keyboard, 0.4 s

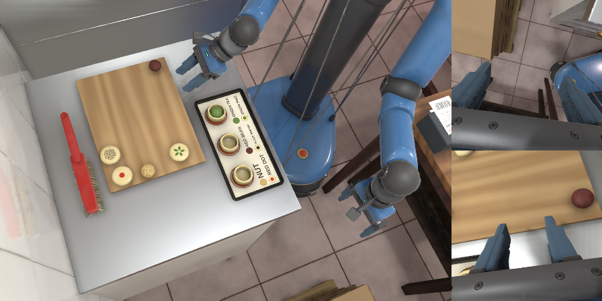R -11 1017 623, -67 69 -27, -36 1 93, 49. L 436 1004 243, -5 99 -12, -41 9 91, 94. Base. Camera 1986, 9 92 37, 99 -10 0

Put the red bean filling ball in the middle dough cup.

R> a63 f2 w54 q1 l1
